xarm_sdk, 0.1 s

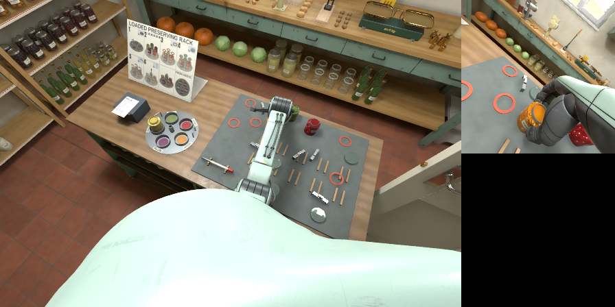R 646 -390 67, 0 0 -100, 80 -60 0, 51, tips 20 21 149, 31 91 150, 8 91 150, -13 49 74. Head -17 60. Camera 94 -19 869, 48 -14 -87, -29 -96 0
arm.set_servo_cartesian([645.6, -389.6, 67.2, -179.9, -0.1, 53.2])
arm.set_gripper_position(377)
arm.move_thumb(19.6, 20.9, 148.6)
arm.move_index(30.8, 91.3, 150.0)
arm.move_middle(8.2, 90.9, 149.6)
arm.move_ring(-13.5, 48.6, 74.2)
head.move(-16.6, 60.2)

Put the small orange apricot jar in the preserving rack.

arm.set_servo_cartesian([645.6, -389.5, 67.5, -179.9, -0.1, 53.2])
arm.set_gripper_position(266)
arm.move_thumb(20.6, 35.9, 146.5)
arm.move_index(29.8, 82.7, 148.9)
arm.move_middle(8.2, 82.5, 147.6)
arm.move_ring(-13.5, 49.6, 71.2)
